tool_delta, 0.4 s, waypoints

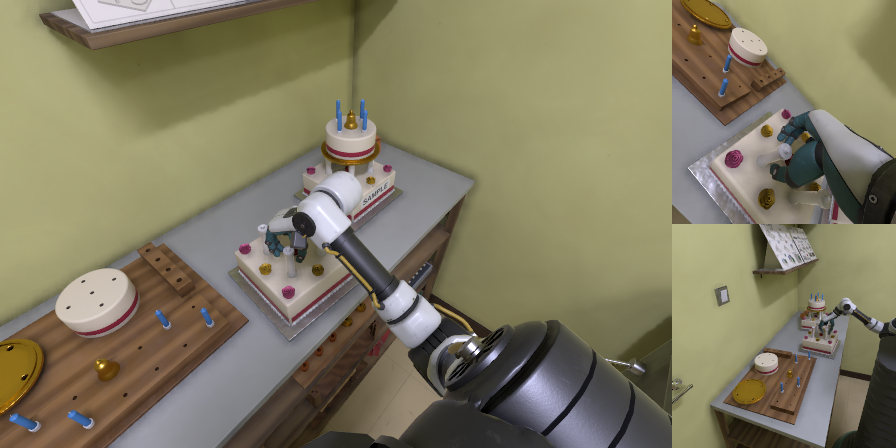R -105 548 473, -3 100 1, -90 -3 44, 36, tips 15 21 124, 24 72 125, 6 73 126, -10 41 65, -22 39 59. Base. Head -41 44. Camera 717, 0 70 72, 100 0 0

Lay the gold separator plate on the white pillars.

R495499433500500500504t500498500i500502500m500502500r500499501l500500500 B500500500 E500500
